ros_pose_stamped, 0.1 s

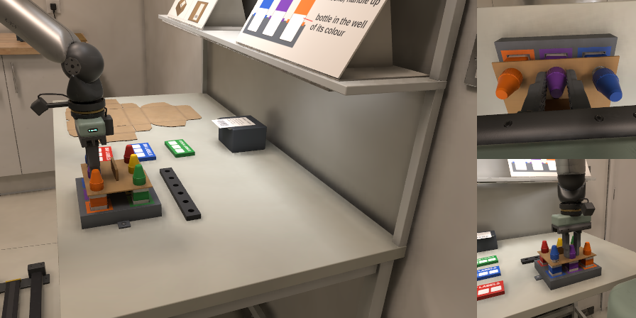R 335 157 86, 1 0 -100, -4 100 0, 25. Base. Camera 292 -695 465, 37 84 -39, 92 -38 5
pose: {position: {x: 0.3349, y: 0.1570, z: 0.0863}, orientation: {x: -0.022, y: 1.000, z: 0.000, w: 0.004}}
gripper: {position: 0.0245}
base: {forward: 0.0000, left: 0.0000, turn_left: 0.000}

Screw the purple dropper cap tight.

pose: {position: {x: 0.3347, y: 0.1568, z: 0.0863}, orientation: {x: -0.014, y: 1.000, z: 0.000, w: 0.004}}
gripper: {position: 0.0365}
